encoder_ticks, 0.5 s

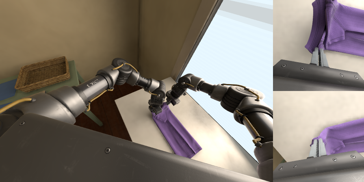R joints 70 19 -97 73 -66 -11 10, 545 -149 88, 0 9 -100, -75 -66 -6, 4. L joints 75 -8 -116 78 -60 -12 -52, 445 -43 86, 5 -5 -100, -75 -66 0, 5. Torso joints 879. Base. Head 14 54. Camera 122 18 785, 56 14 -81, 25 -97 0
2839,2262,941,2876,1293,1920,2165,4,2905,1957,727,2941,1360,1910,1459,5,879,0,0,2048,2210,2667

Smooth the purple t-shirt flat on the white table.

2845,2368,974,3059,1302,1869,2216,5,2931,1940,762,2991,1316,1917,1520,5,879,0,0,2048,2211,2667
